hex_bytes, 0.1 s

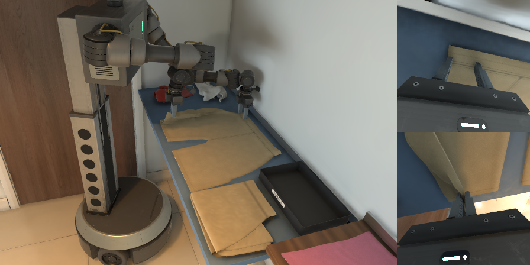R -82 838 1405, -8 100 -3, 31 -1 -95, 8. L 284 903 1543, 0 100 0, 32 0 -95, 52. Base. Camera 924, 3 56 83, 100 -5 0

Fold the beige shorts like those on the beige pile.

800800800800800800F2D803800816800800800877800800800
